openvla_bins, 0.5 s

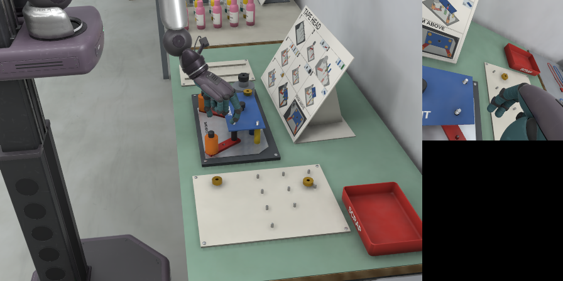R 29 -70 1352, 3 82 57, 91 21 -36, 55, tips 15 12 124, 24 81 126, 6 82 125, -10 40 66, -22 39 59. Base. Camera 845, -3 -82 -57

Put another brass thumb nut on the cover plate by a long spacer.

119 208 84 129 120 123 145 128 128 128 128 128 128 128 128 128 128 128 128 128 128 128 128 128 128
